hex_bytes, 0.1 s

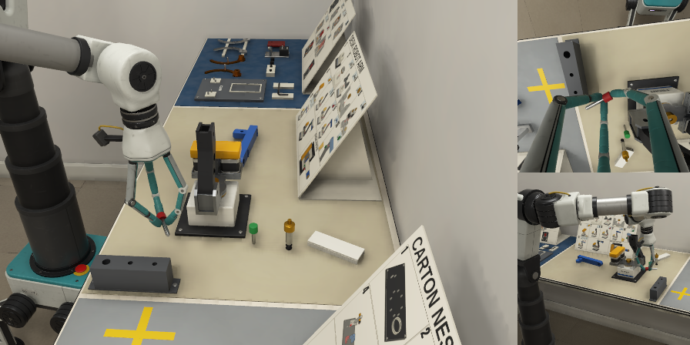R -190 582 737, 5 100 -2, 65 -2 76, 14, tips 0 -9 199, 19 11 200, -8 6 200. Base. Camera 686, -1 55 84, 100 1 0

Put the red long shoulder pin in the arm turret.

86C8587E881180A65DFFF800800800800800800800800800800800800
